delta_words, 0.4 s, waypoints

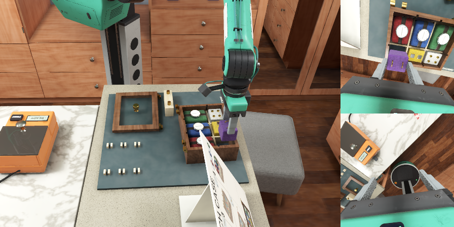R -576 449 925, 0 100 0, -84 0 54, 110. L 184 659 711, 0 100 0, -10 0 100, 50. Base. Camera 796, 1 66 75, 100 -1 0

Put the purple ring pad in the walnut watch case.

R right 0 tipaway 0 L left 4 down 17 near 1 ccw 1 close 10 B500500500
